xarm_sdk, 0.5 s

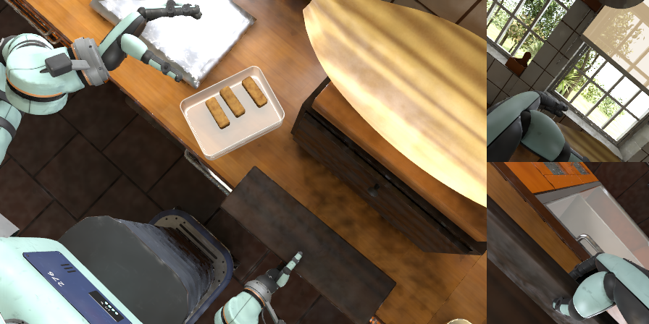R 361 -252 992, 98 -2 18, 18 -1 -98, 13, tips 13 28 104, 17 53 105, 3 54 105. L 448 101 1449, 49 -87 -8, -87 -50 5, 81, tips 13 10 103, 18 -89 104, 3 -89 105. Camera 306 -141 1999, 13 13 -98, 67 -74 -1
right.set_servo_cartesian([361.2, -252.0, 992.1, -79.4, -0.6, -91.4])
right.set_gripper_position(138)
right.move_thumb(12.8, 27.9, 104.4)
right.move_index(17.4, 53.2, 105.1)
right.move_middle(3.5, 53.9, 105.5)
left.set_servo_cartesian([447.8, 100.8, 1448.9, 149.2, -84.6, -29.5])
left.set_gripper_position(850)
left.move_thumb(12.7, 10.3, 103.3)
left.move_index(17.8, -89.0, 104.3)
left.move_middle(3.4, -89.5, 105.3)

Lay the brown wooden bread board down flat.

right.set_servo_cartesian([353.3, -266.0, 926.2, -79.1, -0.2, -89.9])
right.set_gripper_position(0)
right.move_thumb(15.8, 51.1, 94.9)
right.move_index(17.2, 36.2, 98.2)
right.move_middle(3.5, 43.8, 101.8)
left.set_servo_cartesian([447.6, 101.5, 1448.9, 149.0, -84.6, -29.3])
